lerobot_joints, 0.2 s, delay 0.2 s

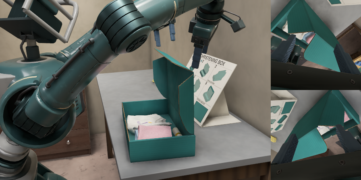R joints 138 27 -123 65 -29 87 -109, 519 -142 354, 4 42 -90, -65 -68 -35, 78. L joints 125 22 -126 21 149 -114 35, 563 280 355, -4 -41 -91, 49 -80 34, 78. Torso joints 270. Base. Camera 148 -862 497, 22 93 -29, 97 -24 -4
{"right_j1.pos": 137.9, "right_j2.pos": 27.3, "right_j3.pos": -123.4, "right_j4.pos": 64.5, "right_j5.pos": -29.3, "right_j6.pos": 87.1, "right_j7.pos": -108.5, "right_grip.pos": 71, "left_j1.pos": 124.7, "left_j2.pos": 21.7, "left_j3.pos": -126.4, "left_j4.pos": 21.5, "left_j5.pos": 148.5, "left_j6.pos": -113.8, "left_j7.pos": 35.1, "left_grip.pos": 71, "t1.pos": 270.1, "forward.pos": 0.0, "left.pos": 0.0, "turn_left.pos": 0.0}

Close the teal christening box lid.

{"right_j1.pos": 137.9, "right_j2.pos": 29.4, "right_j3.pos": -124.0, "right_j4.pos": 70.7, "right_j5.pos": -30.4, "right_j6.pos": 82.5, "right_j7.pos": -106.6, "right_grip.pos": 71, "left_j1.pos": 124.8, "left_j2.pos": 27.9, "left_j3.pos": -120.1, "left_j4.pos": 33.8, "left_j5.pos": 142.8, "left_j6.pos": -108.0, "left_j7.pos": 39.2, "left_grip.pos": 71, "t1.pos": 269.7, "forward.pos": 0.0, "left.pos": 0.1, "turn_left.pos": 0.0}
